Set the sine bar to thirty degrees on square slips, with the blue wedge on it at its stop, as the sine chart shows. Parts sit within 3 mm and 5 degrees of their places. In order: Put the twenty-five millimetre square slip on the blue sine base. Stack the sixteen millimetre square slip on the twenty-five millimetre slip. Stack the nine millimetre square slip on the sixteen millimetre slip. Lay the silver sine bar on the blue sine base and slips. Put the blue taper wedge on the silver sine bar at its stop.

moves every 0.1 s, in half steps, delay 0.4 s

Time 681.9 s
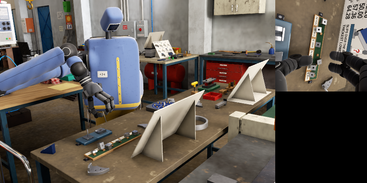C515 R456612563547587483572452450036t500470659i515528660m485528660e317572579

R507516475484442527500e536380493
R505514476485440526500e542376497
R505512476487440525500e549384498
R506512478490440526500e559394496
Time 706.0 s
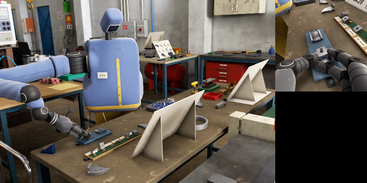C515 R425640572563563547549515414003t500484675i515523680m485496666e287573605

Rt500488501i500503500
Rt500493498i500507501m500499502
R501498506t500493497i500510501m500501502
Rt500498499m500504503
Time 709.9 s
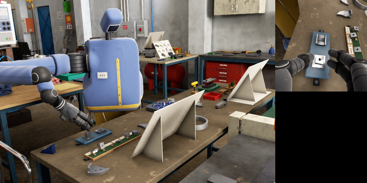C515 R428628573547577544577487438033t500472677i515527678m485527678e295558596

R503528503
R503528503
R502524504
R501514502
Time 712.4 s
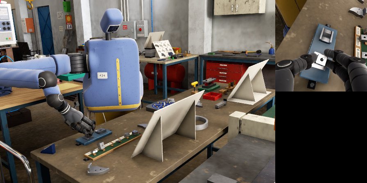C515 R429637575542580542586480452016t500480675i515516676m485519677e298560593

Rm500494498
hold
hold
Rt500505499m500497499
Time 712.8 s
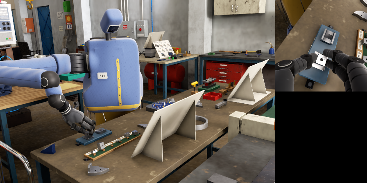C515 R429637575538580546589481459014t500480676i515514675m485519677e302556590

Rt500499500m500499500
Rt500499500i500502500m500502500
Rt500498499i500503500m500503500
Rt500497499i500505500m500504500
Rt500495500i500508501m500505500
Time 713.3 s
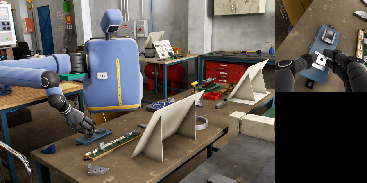C515 R429637575538580546589481459014t500480676i515513675m485519677e302556590

Rt500495501i500509502
Ri500507502m500503501
Ri500505502m500502501
Ri500503501
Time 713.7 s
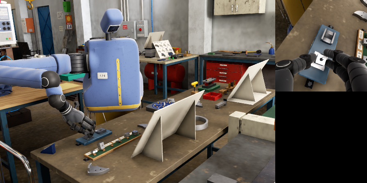C515 R429637574538580546589481459020t500477676i515516675m485522677e302556590

Rm500501500
hold
hold
R501482502t500494500i500506500m500506500e496486502
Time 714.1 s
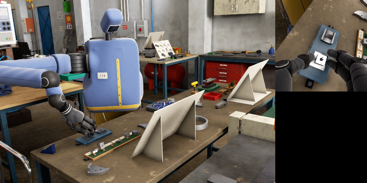C515 R429637574538580546589481459032t500472677i515525678m485526678e302556590

R503464503
R517442503
R537436505499500498500
R570450504
R595478508501500497500e557500455
R611494510503502497500e568508450
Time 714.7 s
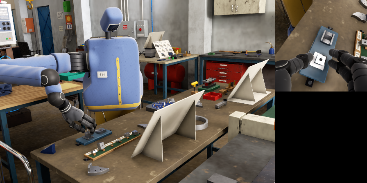C515 R429634574538580546589481459041t500468677i515530678m485531678e302553590

R611496510503502497500
R610498510503502497500
R610498510
R612500511500502496500e577516457
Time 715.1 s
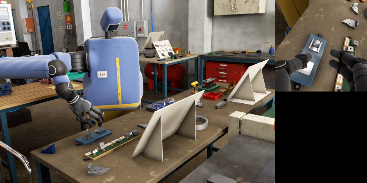C515 R442625576539580546589480459044t500466677i515532678m485533678e310551584

R610498510500504496500
R605500510502504495500
R594504509
R564514507
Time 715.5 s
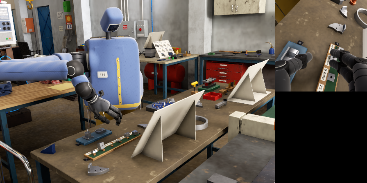C515 R465624577540578547589480458044t500466677i515532678m485533678e327554573

R535520504
R512516503498502496500
hold
hold
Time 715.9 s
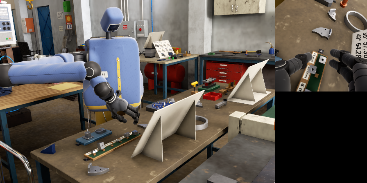C515 R487625579542577548588478457044t500466677i515532678m485533678e344557565

hold
R503514501501500502500t500504500i500496500m500496500e501506497
R500532500503500503500t500505500i500495500m500495500e504510498
R498542501t500505500i500495500m500495500
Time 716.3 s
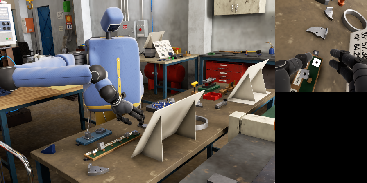C515 R491628579544576547587477456044t500466677i515532678m485533678e347560563

R498542501501500502500t500502500i500499500m500498500
R499536503t500508498i500494499m500494499
R502528504t500503499i500498499m500498499
R502514504t500507498i500494498m500494498
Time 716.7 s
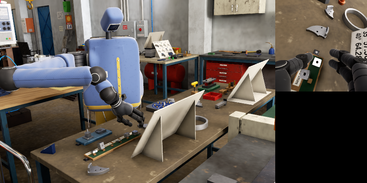C515 R491631579543576548587478456039t500469677i515530678m485530678e348561563

Rt500497501i500501500m500501500
R501498502i500502501m500502501
hold
Rt500503501i500498501m500498501
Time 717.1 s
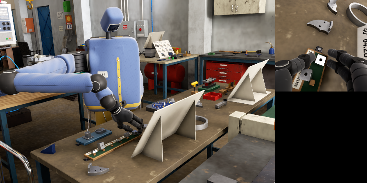C515 R491639579543576549587479456028t500475675i515525677m485525677e348565563

Rt500511500i500489500m500489500
Rt500512500i500488500m500488500
Rt500502499i500498499m500498499
Rt500503498i500500499m500497498
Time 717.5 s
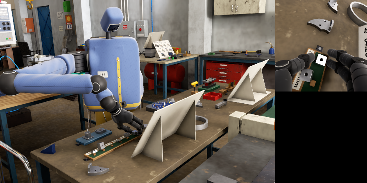C515 R491640579543576548587479456030t500473676i515525678m485526678e348566563

Rt500507496i500499498m500494496
Rt500508496i500496498m500493497
Rt500509497i500495498m500491497
Ri500496499
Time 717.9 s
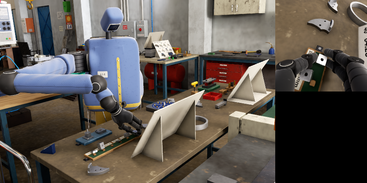C515 R491640579543576548587479456016t500480677i515516678m485521679e348566563

Rt500507498m500490497
Rm500489497
hold
hold
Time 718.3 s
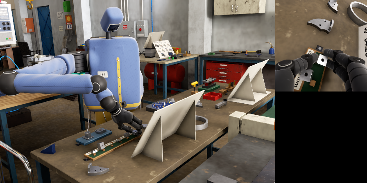C515 R491640579543576548587479456014t500482675i515515676m485521678e348566563

R503484501
R503466501
R501442502
R495426502e488460503
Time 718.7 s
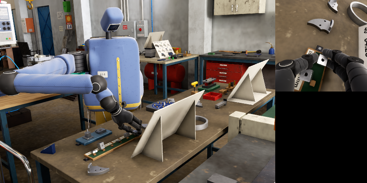C515 R491640579543576548587479456012t500482675i515512675m485521678e348566563

R469428499e464456512
R437446497499500498500e436468528
R413472497e416482537
R402490495499498498500
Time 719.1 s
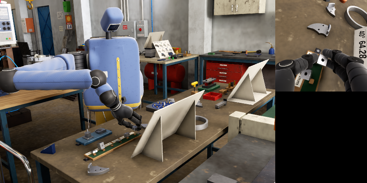C515 R490632579543576548587479456012t500482675i515512675m485521678e347563563

R402498495499498498500
R402500495499498498500
R400498496497498499500
R400498496497500499500e419490558
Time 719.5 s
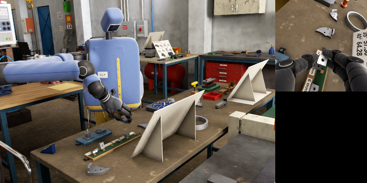C515 R476623578544576547587477456012t500482675i515512675m485521678e335555568

R400498496e423486558
R401498494499498498500
R407504493497498499500
R420510496i500499500m500488496
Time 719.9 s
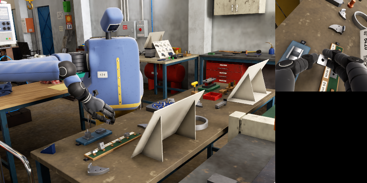C515 R454623577545576546587475457012t500482675i515512675m485521678e317555579

R449518499
R478522499500498500500
R496516502
hold
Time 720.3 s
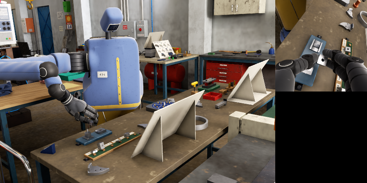C515 R434624575547576545586472457012t500482675i515512675m485521678e300554592

R501496502
R501496502
R501498502498502501500
R502500504
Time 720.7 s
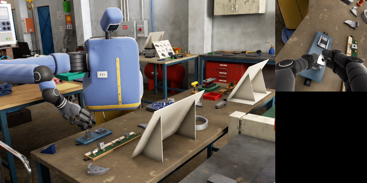C515 R429627575547576545586472458012t500482675i515511675m485521678e296556595

R500502504497504503500
R502506504
R502508504498502501500e493502505
R502508504e493500505
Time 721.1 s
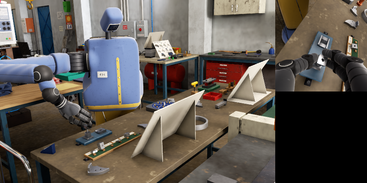C515 R428628575547576545586472457012t500482675i515511675m485521678e296556596

R502506504
R503508503
R503508501
R501508502
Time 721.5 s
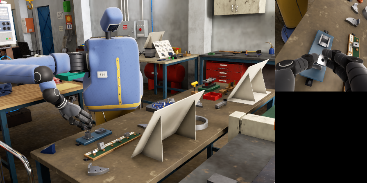C515 R428629575547577543586473456012t500482675i515511675m485521678e295556596

R502508504
R502508504
R501506502
hold
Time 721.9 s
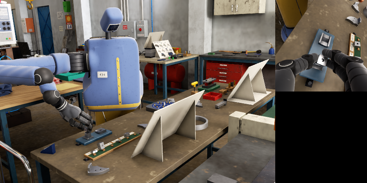C515 R428631575547577543586473456012t500482675i515511675m485521678e295557596

hold
hold
Rt500502500i500504502m500491497
Rt500482507i500522508m500510504
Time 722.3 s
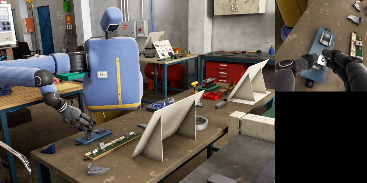C515 R428633575547577543586473456012t500482675i515511675m485521678e295558596

Rt500456508i500538509m500530506
R502498504t500438502i500558505m500562501
Rt500445496i500550499m500557497
Rt500467493i500534496m500536495
R503498501t500485495i500523493m500517495
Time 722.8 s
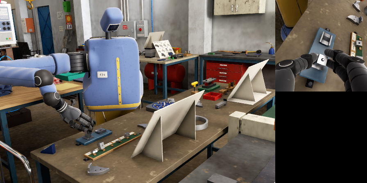C515 R428633575547577543586473456029t500473680i515523681m485525680e295558596

Rt500494497
Ri500509497
R502490504t500507500i500494499m500493500
R501478502t500512500i500488500m500488500
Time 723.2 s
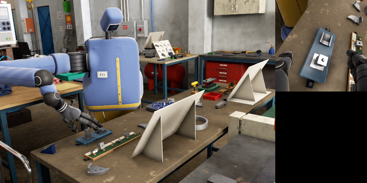C515 R428634575547577543586473456148t500412678i515579682m485585680e295558596

R504462494498502501500t500512500m500489500
R512450482495506504500t500510499i500490499m500490499
R518456466489512509500t500507500i500489500m500490500
R523474448483518512500t500506500i500489500m500489500e516470486
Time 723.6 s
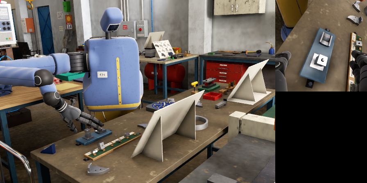C515 R428633575547577543586473456150t500413677i515584679m485585679e295558596

R525490438480522513500t500506500i500488500m500489500
R528494435478522514500t500507500i500489500m500489500
R526496436478522514500t500507500i500488500m500489500
R528496435478524514500t500508500i500488500m500489500
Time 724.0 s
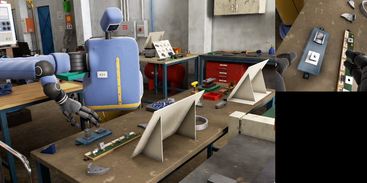C515 R430624569546582535584474452123t500426677i515570678m485571678e296553595

R528494435479524516500t500508500i500488500m500488500e537476470
R528494435479522516500t500509499i500488493m500488496e543474468
R528498435476522515500t500509500i500488488m500488491e546470471
R527502438476524515500t500509500i500487483m500488484e550454474
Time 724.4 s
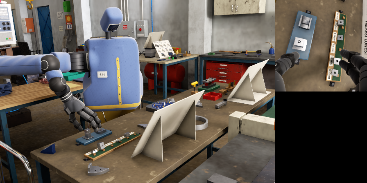C515 R436624555541590516578474443101t500434677i515556678m485557678e303548590

R523508448476524515500t500510499i500489488m500489486e550450475
R519518463478522514500t500511493i500491494m500490491e542470477
R513526479482518513500t500512487i500497498m500496496e534494478
R505526491486512508500t500512484i500497500m500497499e522504486
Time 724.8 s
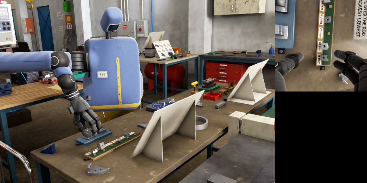C515 R441624540533595496571473434074t500444677i515539669m485541672e312542583

R502518499492506506500t500512489m500498500
Rt500508496i500499500m500499500
Rt500497504i500498499m500497499
Rt500494503i500500499m500499500
